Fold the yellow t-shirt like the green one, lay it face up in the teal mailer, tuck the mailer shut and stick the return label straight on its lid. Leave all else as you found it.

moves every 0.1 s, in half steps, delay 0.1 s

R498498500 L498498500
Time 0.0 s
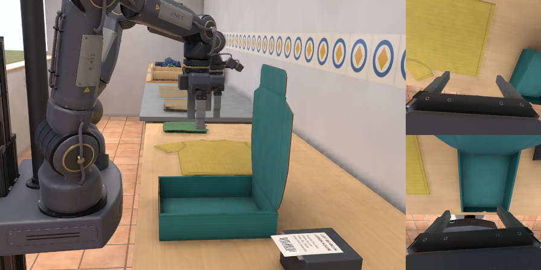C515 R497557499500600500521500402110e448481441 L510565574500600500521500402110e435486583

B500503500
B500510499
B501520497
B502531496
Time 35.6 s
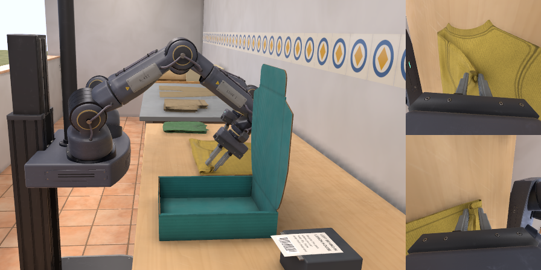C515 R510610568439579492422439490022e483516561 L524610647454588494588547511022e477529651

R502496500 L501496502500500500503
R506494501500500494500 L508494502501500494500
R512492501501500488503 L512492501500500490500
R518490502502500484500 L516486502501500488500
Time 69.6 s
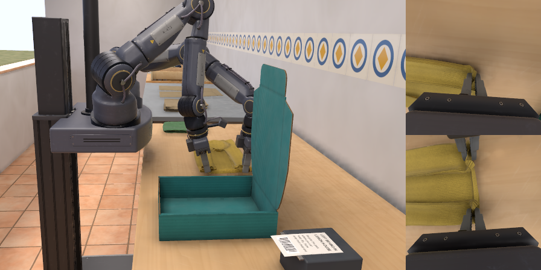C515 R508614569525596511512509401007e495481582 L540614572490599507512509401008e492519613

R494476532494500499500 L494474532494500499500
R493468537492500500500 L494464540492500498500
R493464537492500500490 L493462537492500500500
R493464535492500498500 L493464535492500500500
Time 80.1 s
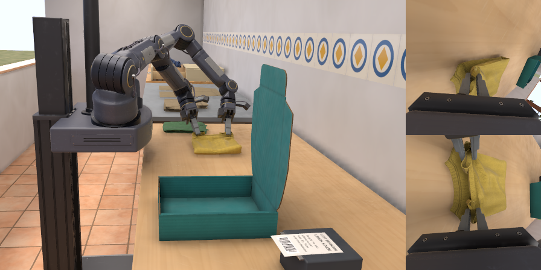C515 R498607661533576444509438422013e451517636 L530607665499578438509438422014e476506712

L499498498
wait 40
R499498498500500500513 L499498498500500500513
hold
R499496498500500500515 L499496498502500500515
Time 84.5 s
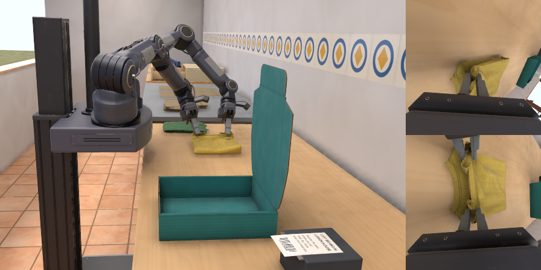C515 R498607661533576444509438422013e451517636 L530607665499578438509438422013e476506712

L498496500
R498494500500500500513 L498494500500500500509
R498494501 L498494501
R499494504 L499494504
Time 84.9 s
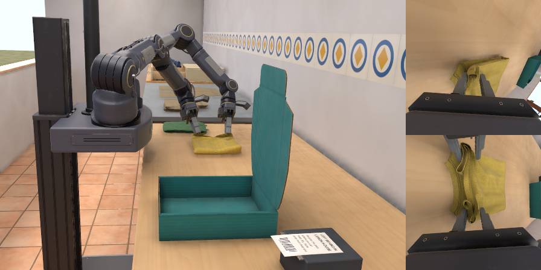C515 R498606661533576443509438422030e451516636 L530606665498579438509438422030e476505712

R499494506504500501500 L498492508504500499500
R497492512512500501503 L497490512510500500503
R494486517516500502500 L496486516514500501500
R495482521516500502500 L495484519516500502500
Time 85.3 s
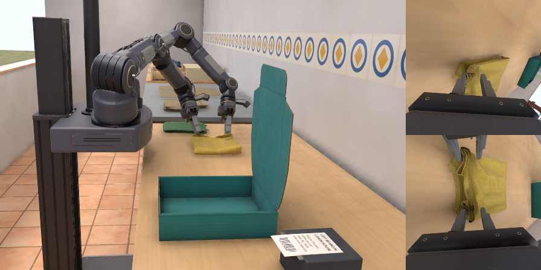C515 R498605663532578446509441420033e451515636 L530605667499580441509441420033e476503712

R495482519516500502500 L495482519516500502500
R497480514516500502505 L496480516516500502505
R499476506518500502500 L499476506520500503500
R499470496524500502503 L499470498524500502504
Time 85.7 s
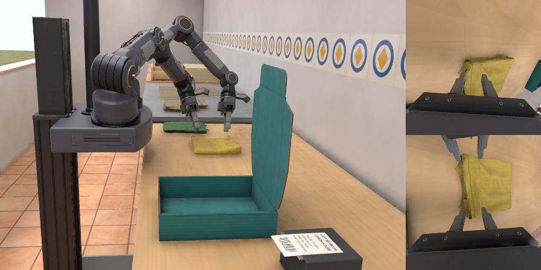C515 R498602667531584456510451414038e451508634 L529601671497587450510451414038e475496708

R500462485528500503500 L499464487528500503500
R500460477528500503504 L500460482528500503503
R502462474528500503500 L502462476528500505500
R503468470528500503500 L501468471530500505503
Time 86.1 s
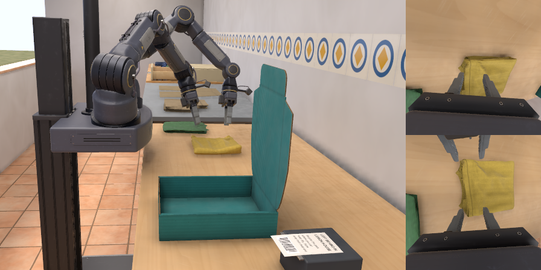C515 R498595665530591472511468406045e451492627 L530594669496594467511468406045e476485697

R502478466526500502500 L502478468528500503500
R501484461524500504505 L503484462524500502500
R503488453524500504500 L503488455524500504500
R505490446524500502500 L503490445524500504505
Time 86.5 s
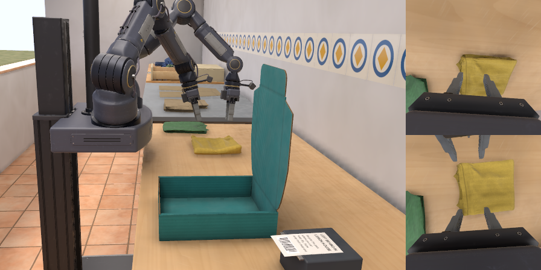C515 R499590659527596491512487401050e452478617 L530589663493599487512487402048e478478683

R506492435524500502500 L505492437524500502500
R505492429522500503505 L507494430524500502500
R509494424522500503500 L507494423524500504500
R509496422522500501500 L508496419522500503500
